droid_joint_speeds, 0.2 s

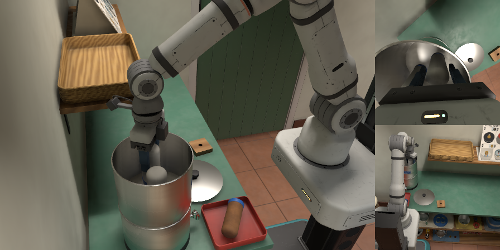R joints 0 26 101 0 53 -151, 588 -3 265, 0 0 -100, -50 -87 0, 58. Torso joints 511. Camera 664 576 797, -23 -77 -59, -96 27 2

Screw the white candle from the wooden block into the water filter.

[0.00, -0.01, 0.01, 0.00, -0.01, 0.03, 0.83, 0.000]
